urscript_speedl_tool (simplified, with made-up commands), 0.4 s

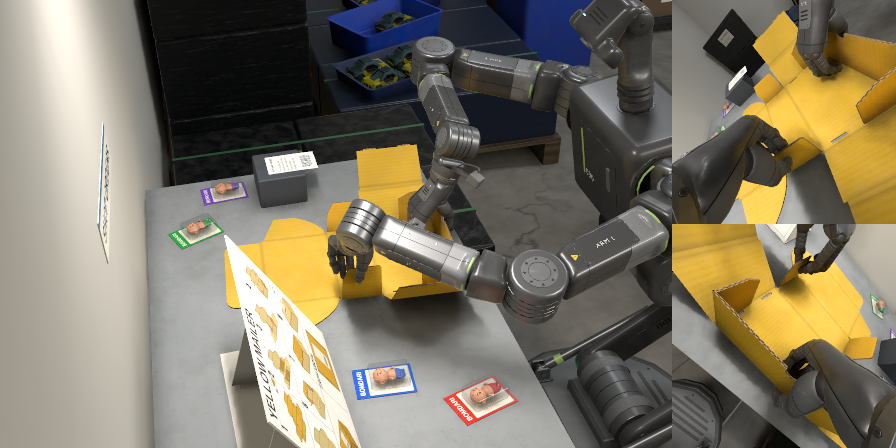R 166 1066 1438, 27 96 9, -90 28 -33, 21, tips 15 28 124, 21 63 124, 4 65 124, -12 63 122, -28 65 109. L -5 1031 1278, -5 100 -1, 14 0 -99, 0, tips 16 -43 121, 20 -56 124, 4 -57 124, -12 -57 122, -27 -57 109. Base. Camera 1085, -3 58 82, 100 5 0

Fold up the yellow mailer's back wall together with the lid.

right: speedl(in_tool([0.000, 0.000, 0.000, 0.00, 0.00, 0.00]), a=5)
right: rq_move(203)
right: set_thumb([0.000, 0.000, 0.000])
right: set_index([0.000, 0.000, 0.000])
right: set_middle([0.000, 0.000, 0.000])
right: set_ring([0.000, 0.000, 0.000])
right: set_little([0.000, 0.000, 0.000])
left: speedl(in_tool([0.040, 0.000, -0.029, 0.01, -0.71, 0.00]), a=5)
left: rq_move(255)
left: set_thumb([0.002, -0.004, -0.002])
left: set_index([0.001, 0.005, 0.001])
left: set_middle([0.000, 0.003, -0.001])
left: set_ring([0.000, 0.000, 0.000])
left: set_little([0.000, 0.000, 0.000])
set_base([0.000, 0.000, 0.000])
